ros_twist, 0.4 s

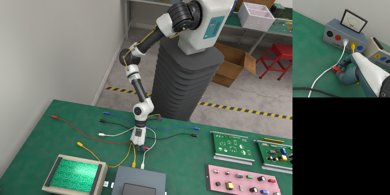R 321 -470 21, 18 13 -98, 75 -66 5, 6, tips 19 40 122, 23 62 126, 7 59 124, -10 41 59, -21 40 53. Base. Camera 588 -650 870, -53 32 -78, 42 90 8

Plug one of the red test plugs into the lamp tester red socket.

twist: {linear: {x: 0.020, y: 0.005, z: 0.075}, angular: {x: 0.02, y: 0.01, z: -0.55}}
gripper: {position: 0.000}
thumb: {thumb_x: -0.001, thumb_y: 0.002, thumb_z: 0.000}
index: {index_x: 0.000, index_y: -0.004, index_z: 0.000}
middle: {middle_x: -0.003, middle_y: -0.004, middle_z: -0.002}
ring: {ring_x: 0.000, ring_y: 0.001, ring_z: -0.003}
little: {little_x: -0.001, little_y: 0.002, little_z: -0.003}
cmd_vel: {linear: {x: 0.000, y: 0.000}, angular: {z: 0.000}}
